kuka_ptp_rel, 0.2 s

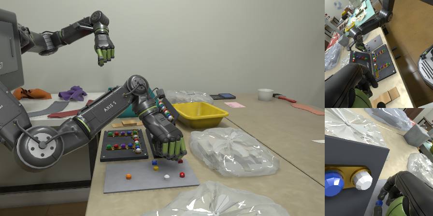R joints 36 10 -37 90 -7 -104 71, 545 -150 775, 0 0 -100, 73 -68 0, 3, tips 18 33 106, 18 58 107, 7 43 70, -10 41 62, -21 39 57. L joints 32 82 -12 111 121 -89 -51, 342 338 997, 0 0 -100, -17 99 0, 17, tips 17 -25 106, 17 -70 108, 6 -44 74, -10 -40 66, -21 -39 59. Torso joints 360. Base. Camera 420 -847 1098, 15 96 -23, 99 -15 0

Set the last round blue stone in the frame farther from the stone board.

R: PTP_REL {A1 -1.00, A2 -1.22, A3 -1.13, A4 3.96, A5 -1.42, A6 -4.07, A7 0.72}
R: GRIP(1.9)
L: GRIP(17.4)
